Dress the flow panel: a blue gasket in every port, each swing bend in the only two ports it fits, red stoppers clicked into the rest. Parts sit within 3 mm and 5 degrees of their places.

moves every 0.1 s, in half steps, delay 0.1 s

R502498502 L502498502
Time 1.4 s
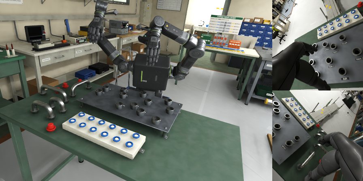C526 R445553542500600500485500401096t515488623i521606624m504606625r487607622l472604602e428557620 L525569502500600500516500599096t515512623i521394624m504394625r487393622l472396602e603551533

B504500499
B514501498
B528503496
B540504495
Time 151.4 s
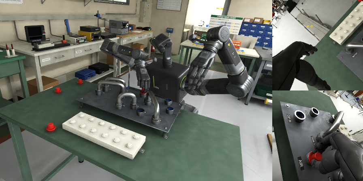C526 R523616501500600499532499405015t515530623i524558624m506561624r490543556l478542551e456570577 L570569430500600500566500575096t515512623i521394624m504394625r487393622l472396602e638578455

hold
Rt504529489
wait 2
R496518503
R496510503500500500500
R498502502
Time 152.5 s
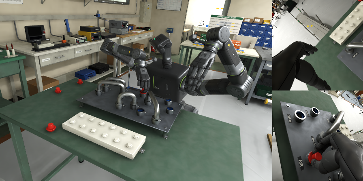C526 R523616501500600501532500405015t515530624i523558625m505561625r490543556l478542551e456570577 L570569430500600500566500575096t515512623i521394624m504394625r487393622l472396602e638578455

R498494502498500500500
hold
R498496502500498500500t501515496i499493498m500492497
R498498500500496500500t500499500i500499500m500499500
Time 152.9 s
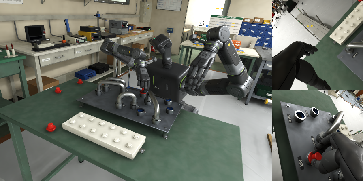C526 R523616501500600500532500405015t515530624i523558625m505562625r490543556l478542551e456570578 L570569430500600500566500575096t515512623i521394624m504394625r487393622l472396602e638578455

Ri500501500m500501500
Rt500499500i500502500m500502500
Rt500499500i500502500m500502500
Rt500498500i500503500m500503500
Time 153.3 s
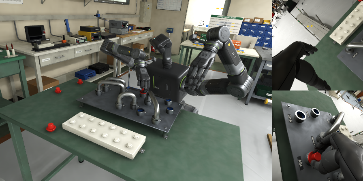C526 R523616501500600500534500406020t515527624i523561625m505564625r490543556l478542551e456571577 L570569430500600500566500575096t515512623i521394624m504394625r487393622l472396602e638578455

R499490504t500493500i500511500m500508500r500500503l501498502
R497472505t500488500i500516500m501513500r500499504l500499502
R478452516t500484500i500519500m501517500r500498507l501498506
R446440531500504500500t500483500i500519500m501518500l500500504e487500555
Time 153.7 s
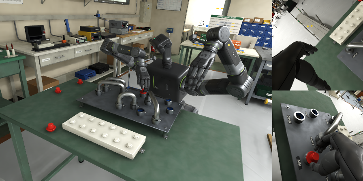C526 R522611502500600500534500406045t515516624i523576625m506576625r490541560l478540554e456570579 L570569430500600500566500575096t515512623i521394624m504394625r487393622l472396602e638578455

R412440547500506500500t500486500i500515500m500515500r499500504l500499503e477514581
R394448556500506500500m500509500r500500502l500500502e472530588
R384458562500508500500r500500502e472542590
R381462562500508500500l501500502e478542591
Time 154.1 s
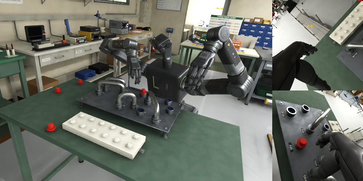C526 R502601512500600500529499404073t515503624i523591625m506591625r490541564l478540558e451575597 L569569430500600500566500575096t515512623i521394624m504394625r487393622l472396602e638578455

R381468564500508500500r500500502e486542585
R381470562500508500500e492540572
R379478563502508502500l500499501e495540568
R377488563502508502500e500536561
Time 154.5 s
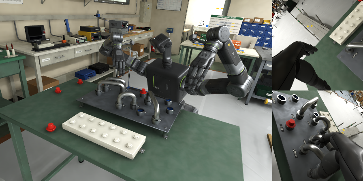C526 R478595524501600499524499403074t515502624i523591625m506591625r490541566l479539559e449583613 L570569430500600500566500575096t515512623i521394624m504394625r487393622l472396602e638578455

R377502563500508502500r500499500
R381516562500508500500
R382532562500508500500
R384546560500508502500
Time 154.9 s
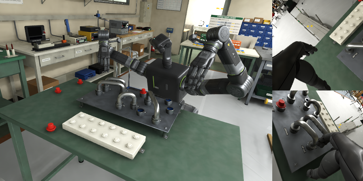C526 R454598537501600499519499402074t515502624i523591625m506591625r490540566l479539560e449593624 L569569430500600500566500575096t515512623i521394624m504394625r487393622l472396602e638578455

R388554559500510502500
R390558557500510502500e510534539
R390558557500508502500e512526535
R392558556500508500500
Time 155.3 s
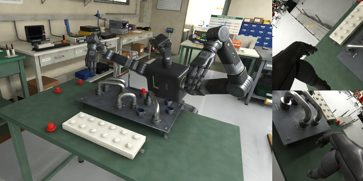C526 R431610548500600499513499401074t515502624i523591625m506591625r490540566l479539560e451600633 L569569430500600500566500575096t515512623i521394624m504394625r487393622l472396602e638578455

R396560556500508500500
R399562553500508502500
R418558544500506502500
R446548529
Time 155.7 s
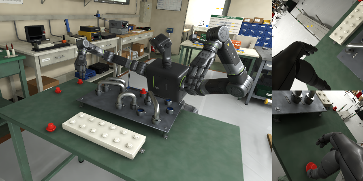C526 R411622558501600499507499400074t515502624i523591625m506591625r490540566l479539560e452605636 L569569430500600500566500575096t515512623i521394624m504394625r487393622l472396602e638578455

R474534514502502502500
hold
hold
R502496500
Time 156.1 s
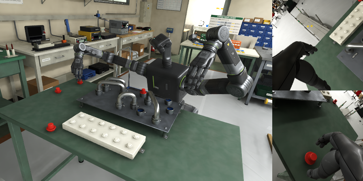C526 R408627560500600500507500400074t515502624i523591625m506591625r490540566l479539560e452606636 L569569430500600500566500575096t515512623i521394624m504394625r487393622l472396602e638578455

hold
hold
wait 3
R506496499
hold
